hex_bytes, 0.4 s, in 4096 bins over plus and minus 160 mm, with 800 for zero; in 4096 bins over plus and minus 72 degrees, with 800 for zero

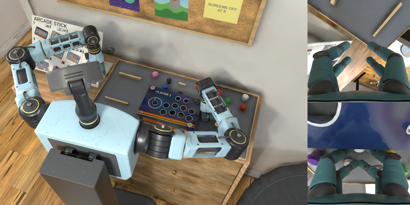R 259 1194 791, 23 97 -7, 30 0 95, 18, tips 18 -15 131, 19 19 131, -19 6 128, -19 -7 128. L -284 1065 985, 0 100 0, 25 0 -97, 33, tips 19 25 131, 19 -25 131, -19 -25 131, -19 25 131. Base. Camera 1227, -1 81 59, 100 1 0

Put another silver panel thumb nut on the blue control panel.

7767F85437FB8017F2F91800800800800800800800800800800800800800800800800800800B22800800800800800800800800800800800800800800800
